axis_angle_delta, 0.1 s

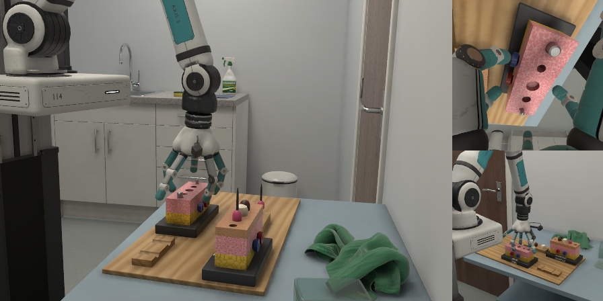R 425 96 872, -9 2 -100, -91 41 9, 128, tips 0 -50 146, 112 -36 129, 28 40 147, -69 95 129, -49 -15 147. Camera 960 -821 1170, -43 88 -19, 90 45 2

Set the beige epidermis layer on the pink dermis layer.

position: 0.9 1.7 2.1; rotation: -0.28 -0.84 0.46 1.1; gripper: 12.8; thumb: 0.0 0.0 0.0; index: 0.0 -0.1 -0.1; middle: 0.0 0.0 0.0; ring: 0.0 0.0 0.0; little: 0.0 0.0 0.0
